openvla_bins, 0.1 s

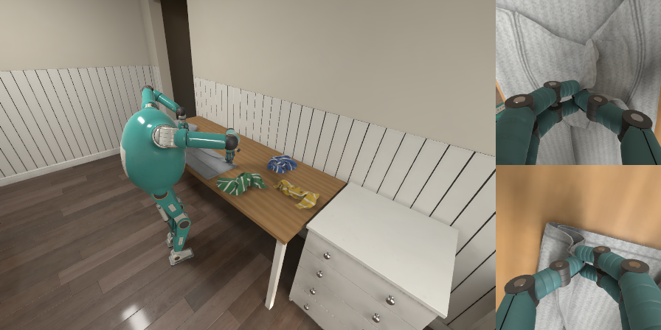R -132 -28 1591, -4 86 52, -46 44 -77, 0, tips 0 -4 142, 12 4 144, -12 8 145. L -551 -235 1802, -4 85 53, 83 -26 49, 0, tips 0 5 142, 12 -7 144, -12 -5 144. Base. Camera 1666, 5 -85 -52

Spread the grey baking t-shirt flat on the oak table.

127 131 129 129 121 124 0 128 128 128 128 128 128 128 128 128 125 137 132 128 130 129 0 128 128 128 128 128 128 128 128 128 128 128 128
